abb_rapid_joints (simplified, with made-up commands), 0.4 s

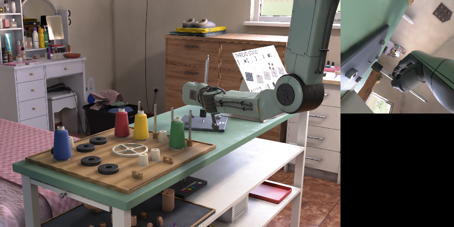R joints 21 -1 83 -102 -22 16, 580 -337 123, 17 -98 -6, 99 17 0, 6, tips 20 41 149, 31 67 150, 9 66 149, -13 52 68. Torso joints 752. Base. Camera -245 1083 464, 55 -80 -25, -82 -57 1
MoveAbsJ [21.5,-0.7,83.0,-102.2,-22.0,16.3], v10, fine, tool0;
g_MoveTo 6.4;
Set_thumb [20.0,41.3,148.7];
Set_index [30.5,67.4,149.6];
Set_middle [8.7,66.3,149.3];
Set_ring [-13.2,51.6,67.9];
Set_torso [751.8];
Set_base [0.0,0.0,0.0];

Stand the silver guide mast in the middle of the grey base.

MoveAbsJ [20.8,-0.6,83.0,-97.2,-22.5,9.3], v50, fine, tool0;
g_MoveTo 0.0;
Set_thumb [21.4,57.3,144.1];
Set_index [28.9,60.2,147.4];
Set_middle [7.7,57.9,145.0];
Set_base [0.1,0.0,0.0];
